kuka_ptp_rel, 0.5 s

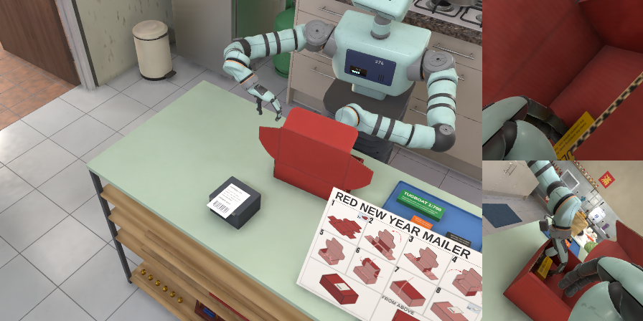R joints 69 68 -28 92 145 -94 -17, 549 -212 152, 3 20 -98, 12 97 20, 60, tips 12 3 104, 18 75 105, 4 76 105. L joints 86 38 -63 103 77 -107 112, 572 26 18, 0 0 -100, -100 2 0, 30, tips 13 -17 105, 18 -59 106, 3 -60 105. Torso joints 141. Base. Camera 1605 275 1102, -61 -34 -71, -50 87 1

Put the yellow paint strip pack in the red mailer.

R: GRIP(59.7)
L: PTP_REL {A1 -0.28, A2 0.04, A3 -0.09, A4 0.06, A5 -0.36, A6 0.22, A7 -0.07}
L: GRIP(42.3)
L: SET_thumb({thumb_x -0.1, thumb_y 6.1, thumb_z 0.1})
L: SET_index({index_x 0.1, index_y -7.1, index_z 0.0})
L: SET_middle({middle_x 0.0, middle_y -6.0, middle_z 0.0})
